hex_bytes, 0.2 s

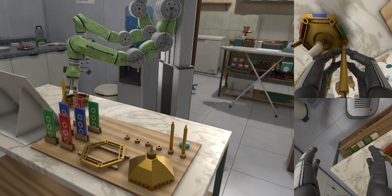R -432 314 1536, 0 100 0, 43 0 -90, 126, tips 18 -74 147, 18 74 147, -18 74 147, -18 -74 147. L -387 404 1122, -17 99 -4, 23 0 -97, 6, tips 18 12 146, 18 -9 146, -18 -5 145, -18 5 145. Base. Camera 1315, 1 35 94, 100 -3 0

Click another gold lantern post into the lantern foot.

8008008008008008000008008008008008008008008008008008008008018097FD800800800FFF800800800800800800800800800800800800800800800
